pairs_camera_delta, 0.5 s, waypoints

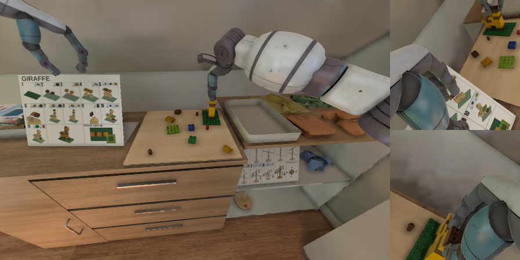R 87 -176 664, -2 79 61, -3 -61 79, 25, tips 22 35 153, 29 80 154, 6 80 154. L -400 -197 409, 0 82 58, -60 47 -65, 46, tips 22 -25 153, 29 -91 154, 5 -91 154. Base. Camera 1249, 0 -81 -59

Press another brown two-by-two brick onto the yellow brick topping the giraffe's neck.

R: position x=+1 y=+1 z=+3 rotation rx=-0.5 ry=+0.0 rz=+0.0 grip=-15 thumb thumb_x=+3 thumb_y=+30 thumb_z=-10 index index_x=+0 index_y=-20 index_z=-7 middle middle_x=+0 middle_y=-11 middle_z=-4 | L: position x=+0 y=+0 z=+3 rotation rx=-0.1 ry=+0.0 rz=+0.0 thumb thumb_x=+0 thumb_y=+0 thumb_z=+0 index index_x=+0 index_y=+0 index_z=+0 middle middle_x=+0 middle_y=+0 middle_z=+0 | base forward=+0 left=+0 turn_left=+0.0
